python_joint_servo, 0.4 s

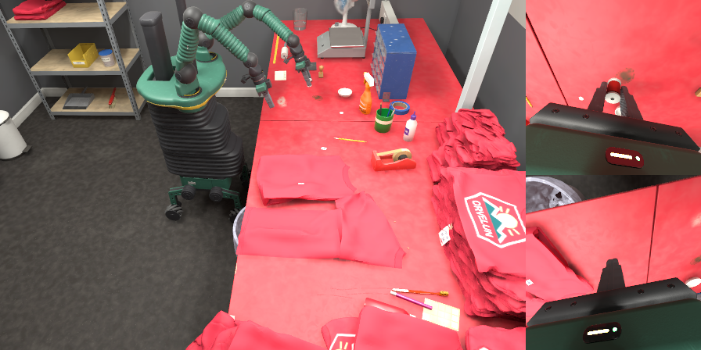R joints 30 15 24 122 -3 25 -10, 499 -235 204, 34 3 -94, -9 100 0, 0. L joints 22 57 45 80 -57 41 33, 679 147 126, 37 -5 -93, 11 99 -1, 27. Torso joints 633. Base. Camera 732 -1907 1275, -13 72 -68, 99 13 -5
right.servo_j([0.520, 0.258, 0.416, 2.125, -0.057, 0.435, -0.174])
right.gripper.move(0.000)
left.servo_j([0.390, 0.994, 0.783, 1.401, -0.987, 0.711, 0.578])
left.gripper.move(0.027)
torso.move(0.633)
base.move(0.000, 0.000, 0.000)

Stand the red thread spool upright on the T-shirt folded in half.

left.servo_j([0.389, 0.995, 0.782, 1.400, -0.987, 0.711, 0.578])
left.gripper.move(0.000)
base.move(-0.016, -0.106, -0.031)
